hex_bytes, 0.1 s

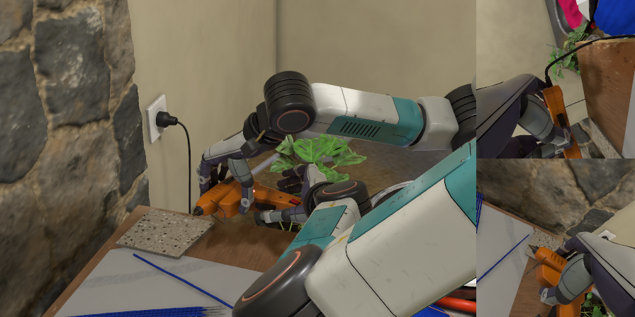R -39 582 878, -5 100 -8, -82 0 58, 62, tips 15 9 123, 21 85 123, 4 86 123, -12 86 120, -28 85 106. L 52 590 867, -76 44 48, -57 -8 -82, 60, tips 15 -13 122, 21 -95 122, 4 -80 123, -12 -80 120, -28 -83 106. Camera 689, -1 50 87, 100 3 0

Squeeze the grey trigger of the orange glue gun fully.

8008008008008008007F78008008008008008008008008008008008008008008007FE7EC80180080080068980078A7F58018568097FF7987F68007798008017C17EF
